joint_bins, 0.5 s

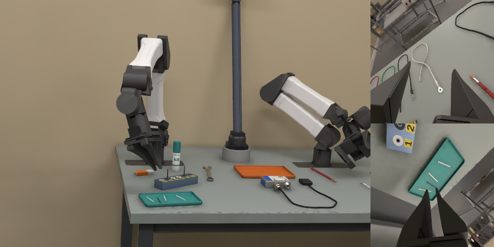R joints -18 15 99 51 68 14, 421 -338 87, 35 28 -90, 41 81 41, 14. L joints -53 -59 176 15 34 101, 279 318 102, 91 -16 -38, -38 -68 -63, 75. Camera 2041 -552 523, -97 17 -19, 16 98 6

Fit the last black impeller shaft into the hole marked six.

143 113 157 77 147 92 47 128 128 128 128 128 128 255
